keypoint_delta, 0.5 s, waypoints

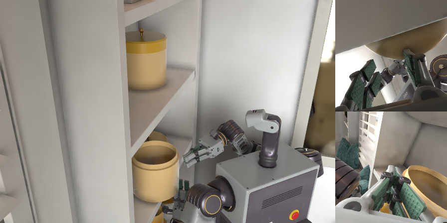R 82 733 1098, -80 25 -54, -56 0 83, 0. L 64 945 1199, 0 -100 0, -30 0 -95, 61. Camera 2172, 0 43 90, 100 0 0

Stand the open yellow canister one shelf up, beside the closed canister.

R496493506527506464480506528 L500504500498500496501500504
